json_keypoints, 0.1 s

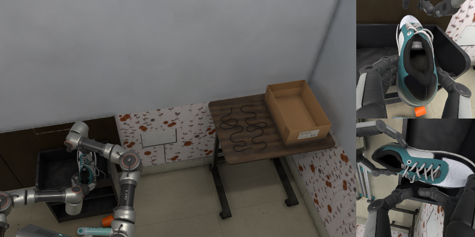R 668 -239 550, -8 -1 -100, 99 8 -8, 9, tips 0 -14 129, 23 102 129, 0 13 130, -23 103 129. L 603 -184 470, 84 -34 -43, -38 -93 0, 74, tips 0 49 145, 23 -41 146, 0 -43 147, -23 -47 147. Base. Camera -541 -318 2212, 60 -22 -77, -36 -93 -2
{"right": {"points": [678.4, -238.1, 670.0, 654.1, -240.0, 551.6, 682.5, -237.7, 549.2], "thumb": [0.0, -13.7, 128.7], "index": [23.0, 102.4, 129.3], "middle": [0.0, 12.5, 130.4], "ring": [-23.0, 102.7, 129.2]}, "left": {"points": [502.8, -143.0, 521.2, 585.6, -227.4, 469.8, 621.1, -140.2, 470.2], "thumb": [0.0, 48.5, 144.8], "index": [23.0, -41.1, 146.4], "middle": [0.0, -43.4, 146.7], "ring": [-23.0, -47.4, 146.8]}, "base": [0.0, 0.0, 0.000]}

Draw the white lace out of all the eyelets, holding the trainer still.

{"right": {"points": [680.4, -229.9, 669.0, 656.1, -231.8, 550.6, 684.2, -229.3, 548.2], "thumb": [0.0, -13.3, 129.0], "index": [23.0, 102.7, 129.0], "middle": [0.0, 11.5, 130.3], "ring": [-23.0, 102.6, 129.3]}, "left": {"points": [503.0, -143.5, 520.7, 588.6, -220.9, 469.2, 618.7, -147.5, 469.8], "thumb": [0.0, 22.7, 141.8], "index": [23.0, -28.8, 144.9], "middle": [0.0, -28.7, 145.5], "ring": [-23.0, -35.1, 146.8]}}
